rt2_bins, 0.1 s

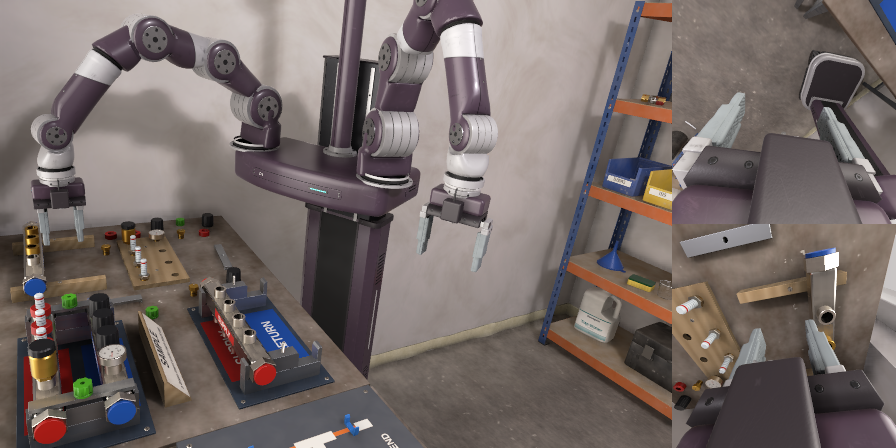R 510 -336 120, 0 1 -100, 87 -50 0, 53. L 242 416 226, 0 0 -100, 0 -100 0, 94. Base. Camera 1102 644 600, -82 -45 -36, -51 85 10

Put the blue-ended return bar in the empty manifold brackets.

0 130 108 127 128 128 128 112 128 128 128 128 128 128 0 128 128 128
